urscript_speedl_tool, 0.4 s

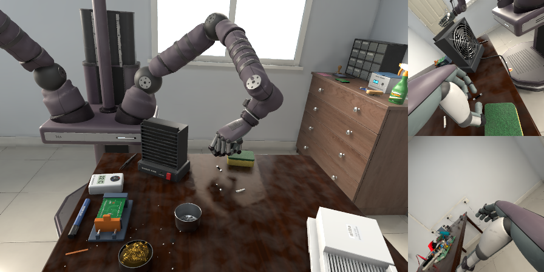R -647 308 482, 86 13 -49, -48 -10 -87, 114, tips 15 -24 137, 21 109 141, 4 109 141, -13 110 136, -28 111 118. L 103 446 792, -3 100 8, 94 0 33, 11, tips 16 -23 121, 16 -61 122, 7 -35 80, -8 -32 70, -22 -32 63. Camera 486, 3 42 90, 100 -6 0

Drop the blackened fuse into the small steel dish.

speedl(in_tool([0.000, 0.000, 0.000, 0.00, 0.00, 0.00]), a=5) # right
rq_move(0) # right
set_thumb([0.000, 0.000, 0.000]) # right
set_index([0.000, 0.000, 0.000]) # right
set_middle([0.000, 0.000, 0.000]) # right
set_ring([0.000, 0.000, 0.000]) # right
set_little([0.000, 0.000, 0.000]) # right
speedl(in_tool([-0.014, -0.014, 0.001, 0.00, 0.00, 0.00]), a=5) # left
rq_move(232) # left
set_thumb([0.000, 0.000, 0.000]) # left
set_index([0.000, 0.000, 0.000]) # left
set_middle([0.000, 0.000, 0.000]) # left
set_ring([0.000, 0.000, 0.000]) # left
set_little([0.000, 0.000, 0.000]) # left
